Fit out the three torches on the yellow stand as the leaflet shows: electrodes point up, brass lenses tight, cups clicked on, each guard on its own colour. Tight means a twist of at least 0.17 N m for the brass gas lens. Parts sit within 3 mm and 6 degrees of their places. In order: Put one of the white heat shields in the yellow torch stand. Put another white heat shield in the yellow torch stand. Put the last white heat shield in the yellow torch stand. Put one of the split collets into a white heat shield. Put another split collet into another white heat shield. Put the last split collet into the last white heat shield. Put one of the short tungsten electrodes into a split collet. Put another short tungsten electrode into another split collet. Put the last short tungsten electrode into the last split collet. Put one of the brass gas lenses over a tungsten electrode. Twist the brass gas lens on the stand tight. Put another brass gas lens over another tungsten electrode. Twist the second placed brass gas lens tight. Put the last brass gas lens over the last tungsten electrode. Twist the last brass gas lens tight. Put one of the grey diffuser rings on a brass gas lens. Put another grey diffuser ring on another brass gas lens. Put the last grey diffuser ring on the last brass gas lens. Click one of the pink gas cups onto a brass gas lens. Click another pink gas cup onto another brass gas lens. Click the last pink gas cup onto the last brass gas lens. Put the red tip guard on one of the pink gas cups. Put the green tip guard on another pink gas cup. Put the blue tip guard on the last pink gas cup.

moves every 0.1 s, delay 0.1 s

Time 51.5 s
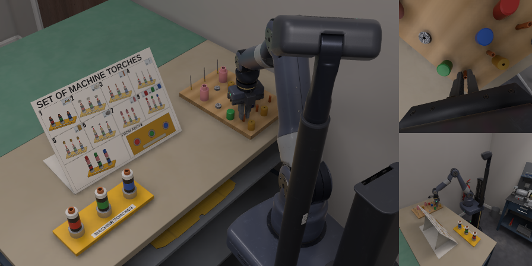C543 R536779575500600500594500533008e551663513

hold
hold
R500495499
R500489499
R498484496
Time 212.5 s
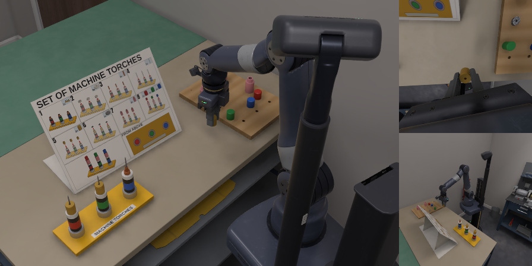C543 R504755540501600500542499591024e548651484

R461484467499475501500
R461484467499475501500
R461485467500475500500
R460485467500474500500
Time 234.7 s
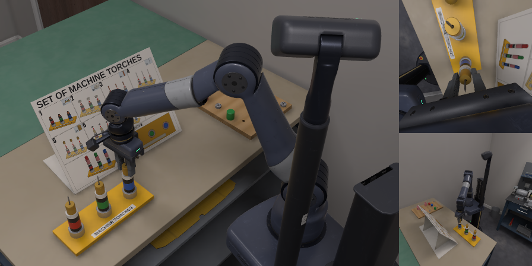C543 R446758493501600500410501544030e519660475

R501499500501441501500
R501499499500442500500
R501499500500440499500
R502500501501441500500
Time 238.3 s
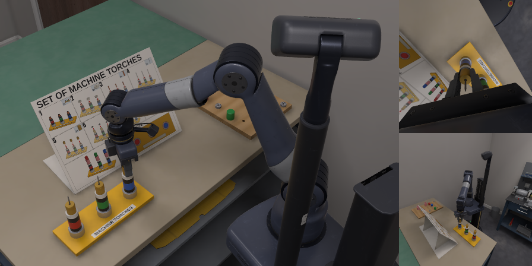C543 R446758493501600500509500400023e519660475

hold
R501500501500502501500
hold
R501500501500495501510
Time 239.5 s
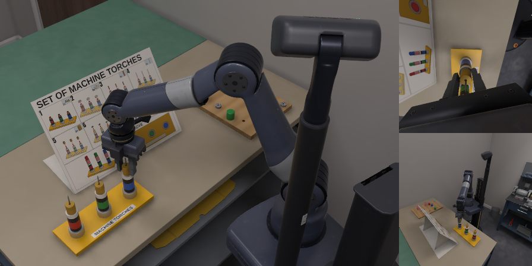C543 R446759493500600500598500478030e519660475

R501499500500440500500
R501499500500442500500
R501500500500441500500
R501500500501441500500
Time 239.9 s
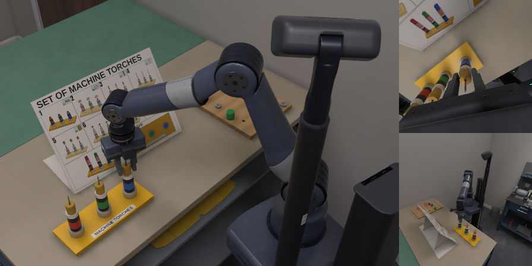C543 R446759493500600500578500563030e519660475

R501499500501441500500
R502499500501441500500
R501499500500441500500
R501499500500440499500
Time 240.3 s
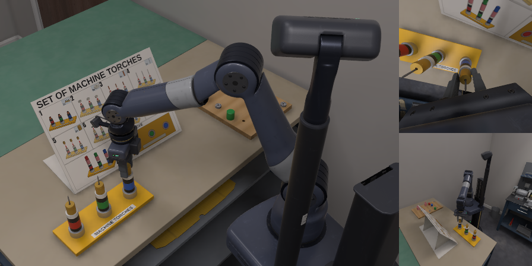C543 R446759493500600500500500600030e519660475

R501500500501441500500
R501500500501441500500
R502499501501440500500
R501499501500440500500
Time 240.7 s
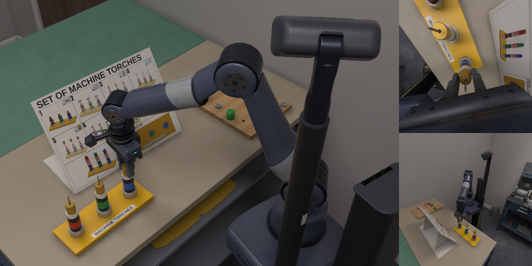C543 R446759493500600500422500563030e519660475

R501499500500440500500
R501499500501442500500
R501499500501441500500
R502499500500441500500
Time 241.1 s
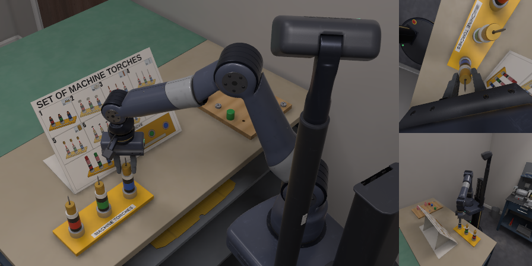C543 R446759493500600500402500478030e519660475

R501500500500441500500
R501500500500445500500
R501499500500466500500
hold
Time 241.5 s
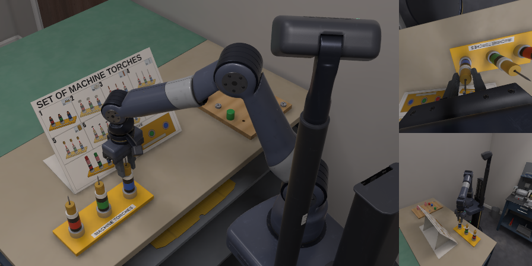C543 R446759493501600500450500414030e519660475

hold
hold
R501500500500524500484
R501500500500548500500
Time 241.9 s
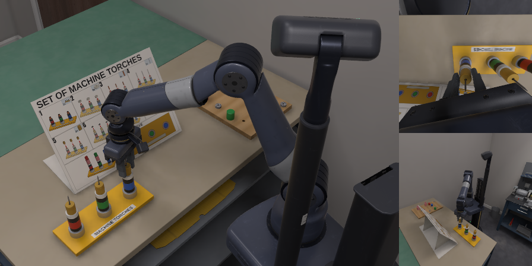C543 R446759493500600500449500414030e519660475

R501499500500556500500
R501499500500557501500
R501499500500558501500
R502500500499557500500
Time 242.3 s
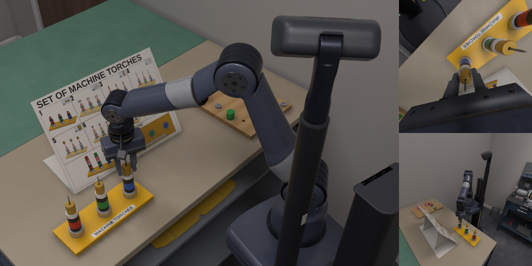C543 R446759493500600500402500482025e519660475

R501500500499557500500
R501500500500559500500
R501500500500558500500
R501500500499557500500
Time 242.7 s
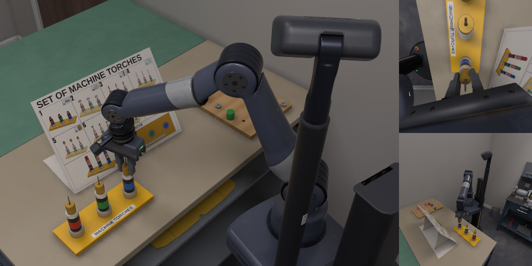C543 R446759493500600500423500564024e519660475

R501500500499557501500
R501500500500557501500
R501500500500558500500
R501500500499557500500
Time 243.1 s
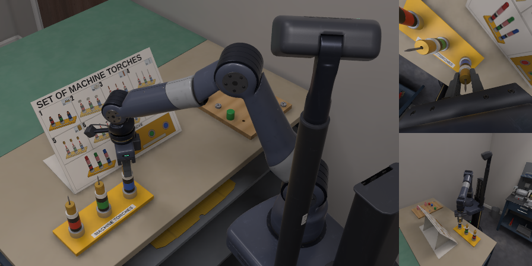C543 R446759493500600500499500600024e519660475

R501500500499557501500
R501500501499558501500
R501500501499558501500
R501500501499558501500
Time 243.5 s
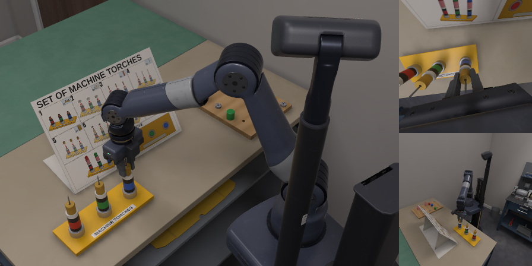C543 R446759493500600500575500566024e519660475

R501500501499557501500
R501500501499558501500
R501500501500557501500
R501500501500554500500
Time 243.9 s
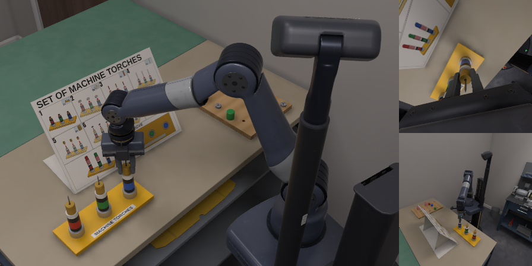C543 R446759493500600500599500485024e519660475

R501500501500541500500
R501500501500524501500
R501500501500511501500
hold
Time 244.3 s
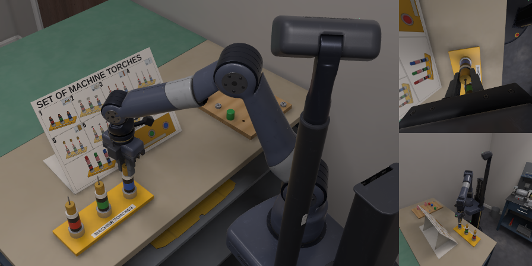C543 R446759493500600500577500437024e519660475

hold
R501500501500512500500
R501500501500525500500
R501500501500530500500
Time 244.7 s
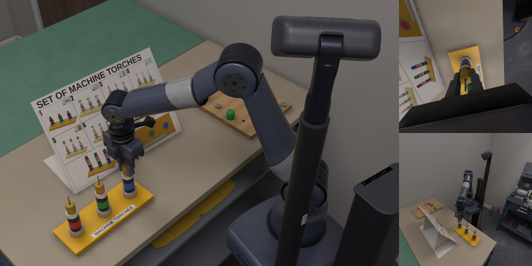C543 R446759493500600500564500423024e519660475

R501500501500528500500
R501500501500518500500
hold
hold
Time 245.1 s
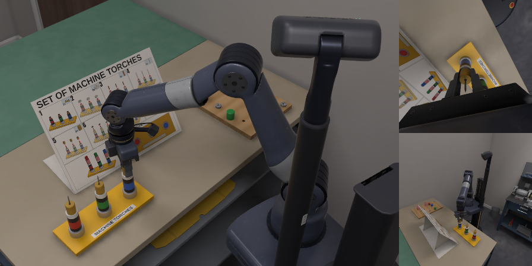C543 R446759493500600500541500409024e519660475

hold
R501500501500511500500
R501500501500523500500
R501500501500528500500
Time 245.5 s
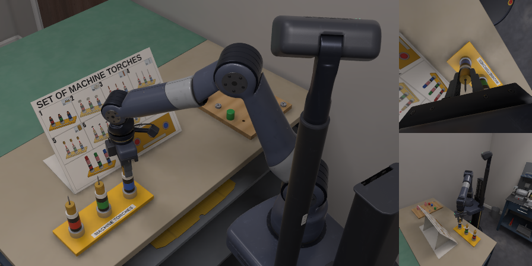C543 R446759493500600500529500404024e519660475

R501499501500526500500
R501499501500516500500
hold
hold
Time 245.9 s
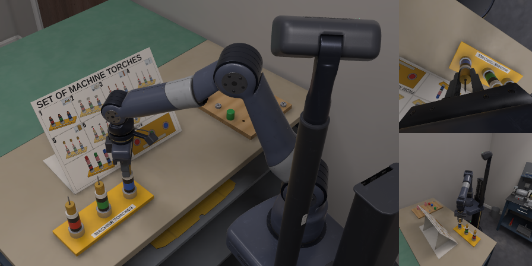C543 R446759493500600500499500400024e519660475

hold
R501499500500500500510
R501499500500500500507
hold
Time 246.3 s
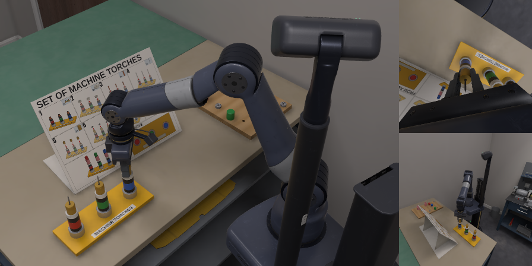C543 R446759493500600500499500400031e519660475

hold
R501500500500487500500
R501500500500465500500
R501499501500449501500
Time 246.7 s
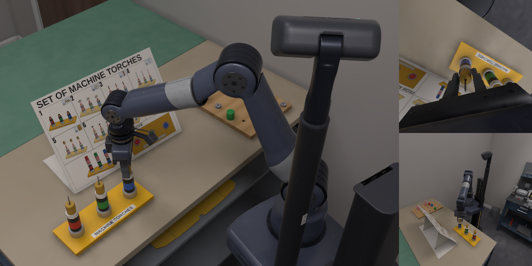C543 R446759493501600500514500401031e518660475

R502499501500445501500
R502499500501445500500
R501499500501444500500
R501499500500443500500
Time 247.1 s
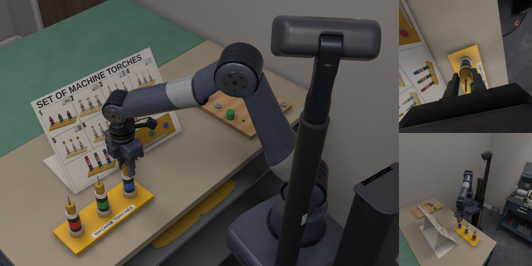C543 R446759493500600500582500443031e519660475

R501500500500444500500
R501500500501445500500
R501499500501444500500
R501499500500457500500
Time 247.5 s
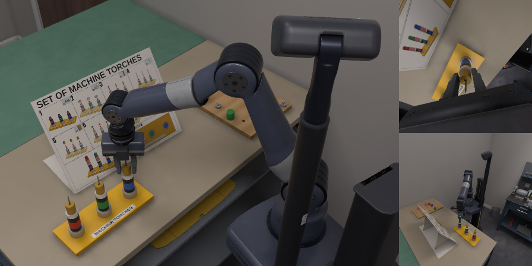C543 R446759493500600500597500524031e519660475

R501499500500480500500
R501500500500495500500
hold
hold
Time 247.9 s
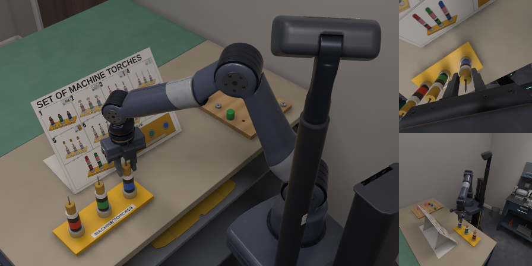C543 R446759493500600500586500551031e519660475

R502499500500511500484
R501499500500522500500
R501499500500525500500
R501499501500525500500
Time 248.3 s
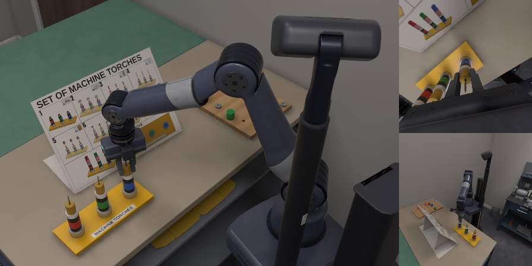C543 R446759493500600500595500532023e519660475

R501499501500525500500
R501499501500525501500
R501499501500525501500
R501499500500494500500
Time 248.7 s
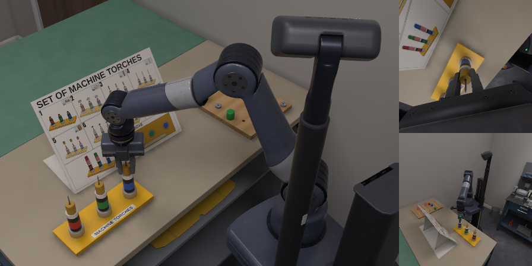C543 R446759493500600500600500495023e519660475

hold
hold
hold
hold
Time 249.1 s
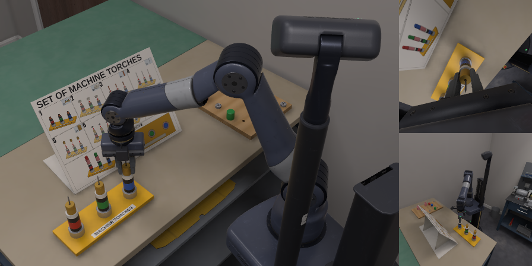C543 R446759493500600500600499504023e519660475

R501499500500508500500
R501499500500517501500
R501499500499521501500
R501499500499520501500
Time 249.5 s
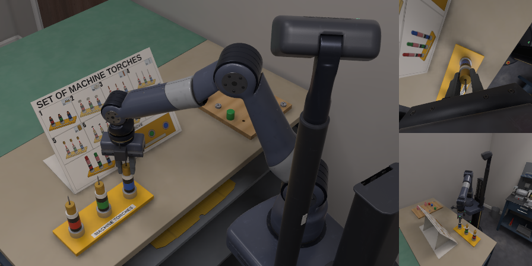C543 R446759493501600500598499481023e519660475

R501499500500513501500
hold
hold
R501499500500501501511
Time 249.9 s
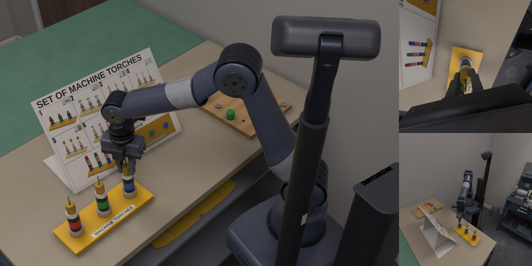C543 R446759493501600500597500474023e519660475

hold
hold
R501500500500501500500
hold
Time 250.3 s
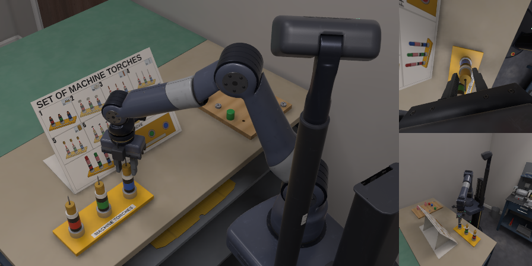C543 R446759493500600500596500473034e519660475

hold
hold
R501497501
R501490501
R502482501
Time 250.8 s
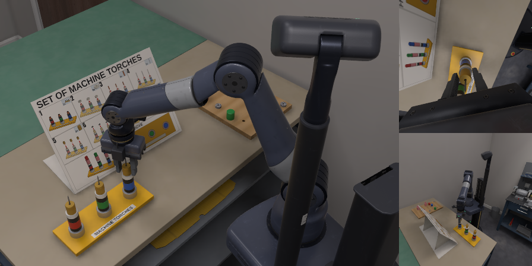C543 R446758493500600500596500473034e519660474

R503478503
R506478508
R515488521500497500500
R525498534500494500500
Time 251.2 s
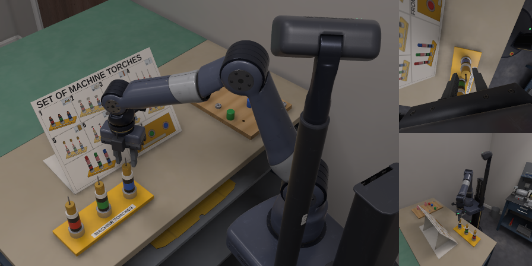C543 R447750496500600500596500474034e524657475

R530504542500492500500
R531506544500491500500
R531507545500491500500
R531507545501491500500
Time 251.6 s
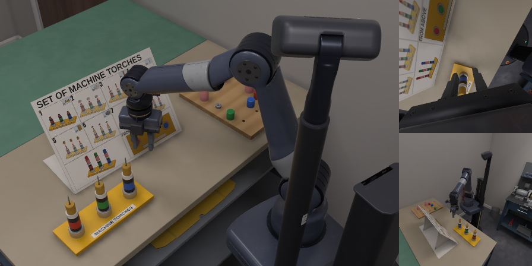C543 R460752514500600500599500486034e530656481

R531508543501491499500
R531509544501491499500
R530509543500491500500
R531509544500491500500
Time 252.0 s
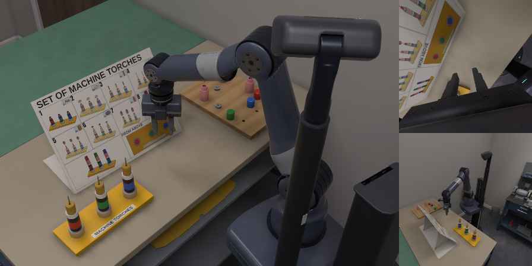C543 R474756533500600500600500500034e533656488

R531509545501492500500
R530510543501492500500
R531510543501491499500
R530510544501491499500
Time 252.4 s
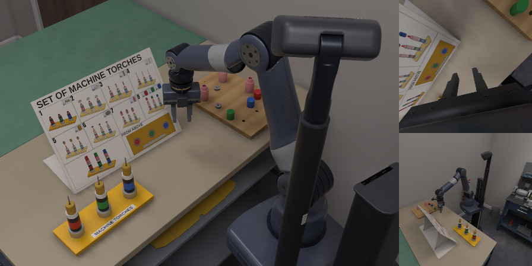C543 R489761555500600500599500515034e536659498

R530510544500491500500
R530511544500491500500
R530511542501491500500
R530512543501492500500
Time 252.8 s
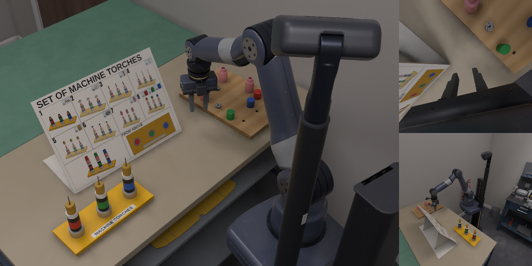C543 R501765572500600499596501527034e538664510

R529513542501493500500
R527513539501495499500
R521512530501497499500
R514510519
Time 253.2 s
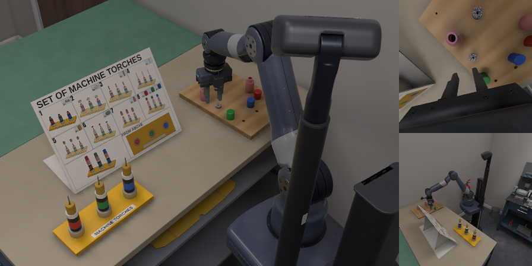C543 R513771590500600500594500535034e541672521

R507505509
R502501502
R500500499
hold
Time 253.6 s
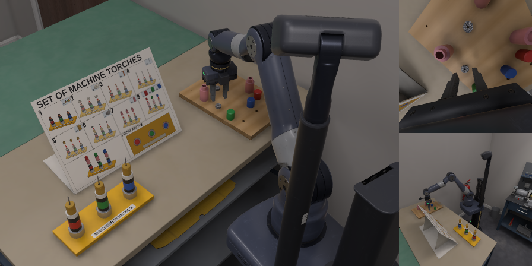C543 R515773593500600500593500536034e541673523

hold
hold
R500503498
R500509498
R500514498
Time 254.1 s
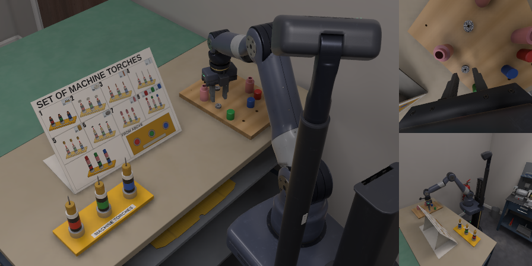C543 R515775593500600500593500536034e541674524

R500516498
R500514499
R501510499
R501506499
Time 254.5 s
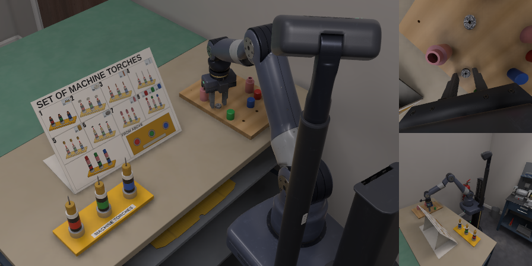C543 R515782593500600500593500536034e540676526

hold
hold
hold
R501499500500500500465
hold
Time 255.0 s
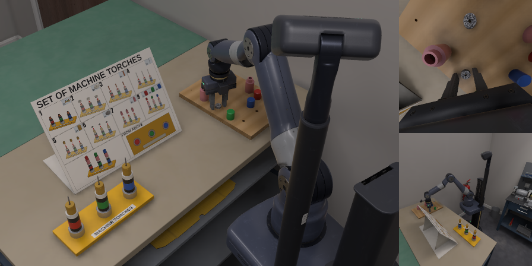C543 R515782593500600500593500536030e540677526

hold
R500499499
hold
hold
R499495497
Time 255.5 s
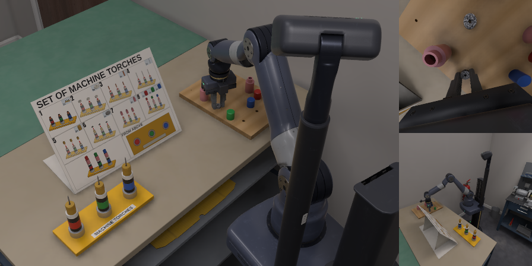C543 R515782593500600500593500536021e540677526

R496487492
R489481483500499500500
R480477471500496500500
R473476462500493500500
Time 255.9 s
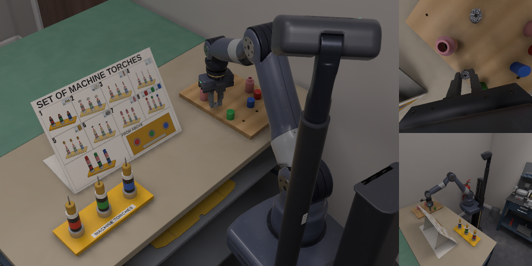C543 R510775586500600500592500538021e539671519

R471478459500492501500
R470479458499491501500
R470480458499491500500
R470481457499491500500
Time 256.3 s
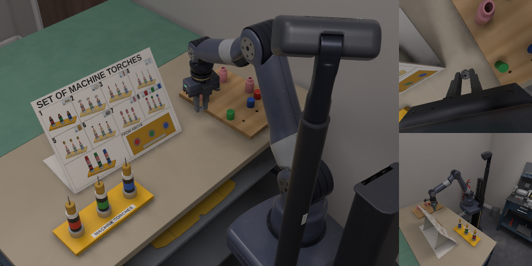C543 R496766568500600500586500550021e536663506

R470482457500490500500
R470482458500490500500
R470483458499491500500
R470483458499491501500
